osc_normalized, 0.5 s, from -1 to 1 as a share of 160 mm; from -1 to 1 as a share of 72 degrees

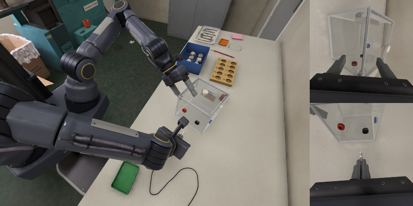R 562 196 67, 9 64 -76, 99 -14 0, 1. L 511 356 131, 75 -15 -64, 63 -13 77, 80. Camera 610 -50 596, -33 51 -79, 85 53 -1

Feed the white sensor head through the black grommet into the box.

[0.125, 0.297, 0.027, -0.002, -0.004, -0.031, 1.00, 0.010, -0.002, -0.045, 0.000, 0.000, 0.000, -0.41]
